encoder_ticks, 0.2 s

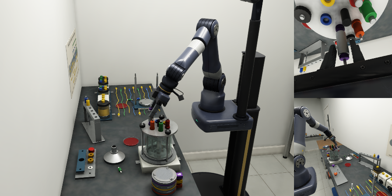R joints -46 31 82 -27 50 60, 489 329 1114, 49 0 -87, -1 100 -1, 34. Torso joints 582. Base. Camera 673 1534 1713, -12 -91 -39, -99 13 0
1527,2395,2980,1736,2615,2728,34,582,0,0,2048

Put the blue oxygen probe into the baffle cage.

1527,2372,2954,1753,2658,2700,34,582,0,0,2048
